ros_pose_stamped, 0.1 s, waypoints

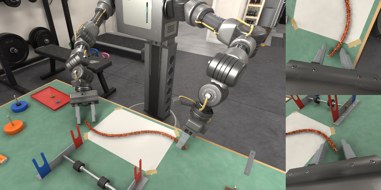R 682 217 836, 49 67 -56, 81 -59 1, 46. L 531 566 841, 28 -23 -93, -95 -23 -23, 40. Camera 959 753 1340, -63 -54 -56, -65 76 0
right_pose: {position: {x: 0.6815, y: 0.2169, z: 0.8364}, orientation: {x: -0.787, y: -0.400, z: -0.420, w: 0.210}}
right_gripper: {position: 0.0461}
left_pose: {position: {x: 0.5311, y: 0.5663, z: 0.8408}, orientation: {x: 0.763, y: -0.619, z: 0.185, w: 0.001}}
left_gripper: {position: 0.0395}

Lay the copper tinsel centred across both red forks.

right_pose: {position: {x: 0.6820, y: 0.2169, z: 0.8352}, orientation: {x: -0.784, y: -0.404, z: -0.421, w: 0.210}}
left_pose: {position: {x: 0.5309, y: 0.5666, z: 0.8395}, orientation: {x: 0.766, y: -0.615, z: 0.187, w: 0.005}}
